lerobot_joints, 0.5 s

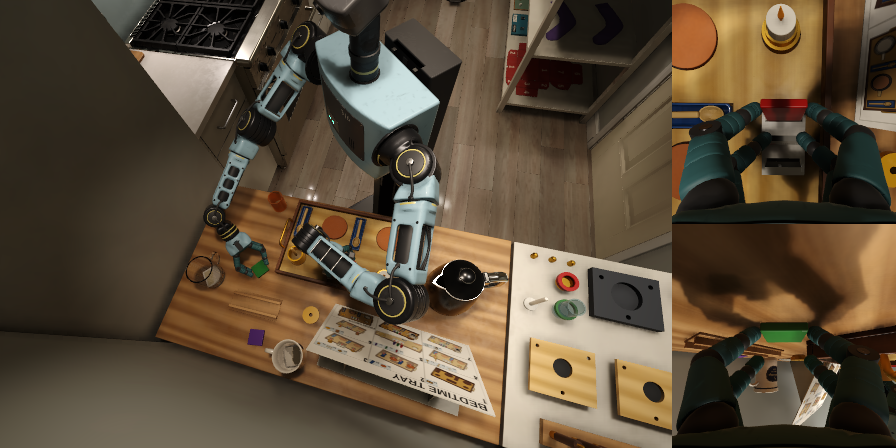R joints 56 1 -75 30 -68 59 -2, 530 65 27, -11 72 -69, -99 -15 0, 47, tips 19 -31 131, 19 32 131, -19 31 131, -19 -31 131. L joints 65 53 -102 121 -109 93 118, 277 235 63, -28 29 -91, 71 71 0, 44, tips 19 30 131, 19 -30 131, -19 -22 130, -19 22 130. Torso joints 767. Base. Camera 361 493 1035, -13 -38 -92, -86 50 -9
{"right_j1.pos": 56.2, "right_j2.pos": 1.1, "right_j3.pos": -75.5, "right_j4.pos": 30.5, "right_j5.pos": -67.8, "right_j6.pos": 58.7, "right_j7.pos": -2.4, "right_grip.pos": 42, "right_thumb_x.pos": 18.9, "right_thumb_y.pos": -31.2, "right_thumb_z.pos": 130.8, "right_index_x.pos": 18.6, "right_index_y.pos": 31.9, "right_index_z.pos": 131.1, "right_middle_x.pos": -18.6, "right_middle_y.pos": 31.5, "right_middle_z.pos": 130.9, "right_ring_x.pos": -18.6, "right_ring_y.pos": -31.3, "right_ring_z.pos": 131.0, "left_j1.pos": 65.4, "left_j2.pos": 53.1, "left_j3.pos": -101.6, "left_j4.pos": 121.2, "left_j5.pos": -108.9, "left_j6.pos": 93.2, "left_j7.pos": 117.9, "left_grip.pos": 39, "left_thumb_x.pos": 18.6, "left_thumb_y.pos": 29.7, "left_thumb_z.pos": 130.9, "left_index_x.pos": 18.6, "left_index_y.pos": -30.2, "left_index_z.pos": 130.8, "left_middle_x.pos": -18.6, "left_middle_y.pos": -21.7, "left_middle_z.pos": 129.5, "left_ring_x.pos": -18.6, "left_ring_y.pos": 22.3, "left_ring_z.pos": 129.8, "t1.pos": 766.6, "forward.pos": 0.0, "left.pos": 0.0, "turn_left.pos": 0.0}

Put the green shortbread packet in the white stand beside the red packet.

{"right_j1.pos": 56.2, "right_j2.pos": 1.1, "right_j3.pos": -75.5, "right_j4.pos": 30.4, "right_j5.pos": -67.8, "right_j6.pos": 58.7, "right_j7.pos": -2.3, "right_grip.pos": 27, "right_thumb_x.pos": 18.9, "right_thumb_y.pos": -25.3, "right_thumb_z.pos": 130.4, "right_index_x.pos": 18.6, "right_index_y.pos": 23.1, "right_index_z.pos": 129.7, "right_middle_x.pos": -18.6, "right_middle_y.pos": 23.3, "right_middle_z.pos": 129.8, "right_ring_x.pos": -18.6, "right_ring_y.pos": -23.2, "right_ring_z.pos": 130.0, "left_j1.pos": 65.0, "left_j2.pos": 49.8, "left_j3.pos": -101.1, "left_j4.pos": 117.7, "left_j5.pos": -108.4, "left_j6.pos": 93.1, "left_j7.pos": 117.7, "left_grip.pos": 26, "left_thumb_x.pos": 18.6, "left_thumb_y.pos": 24.8, "left_thumb_z.pos": 130.0, "left_index_x.pos": 18.6, "left_index_y.pos": -21.9, "left_index_z.pos": 129.2, "left_middle_x.pos": -18.6, "left_middle_y.pos": -21.6, "left_middle_z.pos": 129.6, "left_ring_x.pos": -18.6, "left_ring_y.pos": 22.0, "left_ring_z.pos": 129.7, "t1.pos": 766.5, "forward.pos": -0.1, "left.pos": 0.0, "turn_left.pos": 0.0}
